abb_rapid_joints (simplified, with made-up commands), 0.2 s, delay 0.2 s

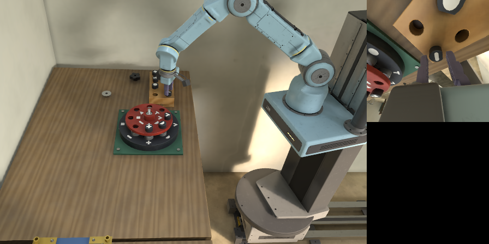R joints 20 49 -2 91 -10 47 4, 588 -209 62, 0 0 -100, -63 -77 0, 34. Torso joints 580. Camera 926 880 880, -28 -71 -65, -95 30 7
MoveAbsJ [20.4,49.1,-1.8,91.0,-10.1,46.7,4.0], v10, fine, tool0;
g_MoveTo 33.6;
Set_torso [580.0];

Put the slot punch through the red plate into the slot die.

MoveAbsJ [20.7,50.2,-1.7,91.1,-9.7,45.3,4.2], v30, fine, tool0;
g_MoveTo 0.0;
